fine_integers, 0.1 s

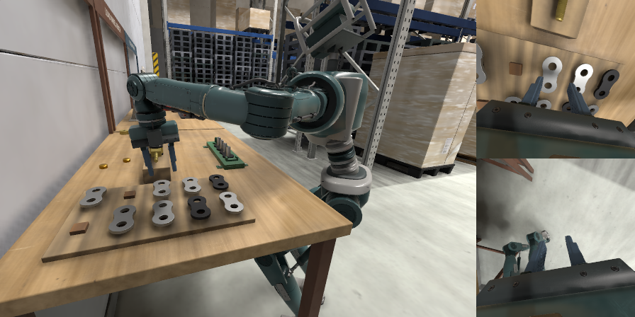R 298 -450 166, 1 0 -100, -20 -98 -1, 38. L 355 526 81, -7 -9 -99, -67 -73 11, 48. Base. Camera -65 911 307, 43 -84 -33, -88 -46 4
29781,-45046,16565,-31216,3142,-149,3811,35549,52582,8083,28280,-10976,-541,4822,0,0,0

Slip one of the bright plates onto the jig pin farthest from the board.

29767,-45037,16575,-31220,3141,-148,3811,35554,53343,6632,28327,-11012,-540,4822,-5,-18,1
